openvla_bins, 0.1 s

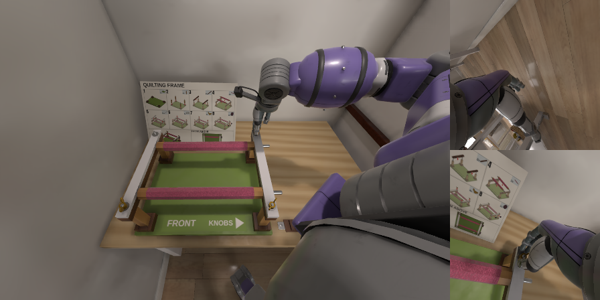R 115 -75 549, -5 77 64, 24 -61 75, 20, tips 14 29 125, 23 63 125, 7 65 126, -10 40 66. L -11 886 354, 92 31 25, 33 -94 -4, 96, tips 15 12 123, 21 -106 124, 4 -106 125, -13 -107 122. Base. Head -40 50. Camera 1326, 0 -65 -76

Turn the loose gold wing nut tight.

129 123 122 128 128 128 17 129 124 128 128 133 128 128 133 129 128 128 128 128 128 128 128 128 128 255 128 128 128 128 128 128 128 128 128 128 128 128 128 128 128 128 128
